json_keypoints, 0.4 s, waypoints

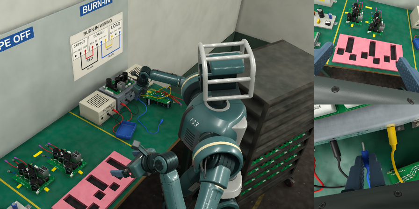R 337 -609 853, 20 -15 -97, -60 -80 0, 10. L 385 215 1185, 63 -50 -59, -62 -78 -1, 110. Base. Camera 364 1038 2116, -7 -78 -62, -100 4 6
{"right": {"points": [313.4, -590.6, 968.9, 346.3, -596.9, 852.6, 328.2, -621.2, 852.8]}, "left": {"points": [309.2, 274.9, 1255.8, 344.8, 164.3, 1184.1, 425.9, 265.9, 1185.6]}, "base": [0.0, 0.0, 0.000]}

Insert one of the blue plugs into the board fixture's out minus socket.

{"right": {"points": [324.7, -598.5, 962.7, 358.4, -612.5, 848.0, 346.5, -628.6, 848.2]}}
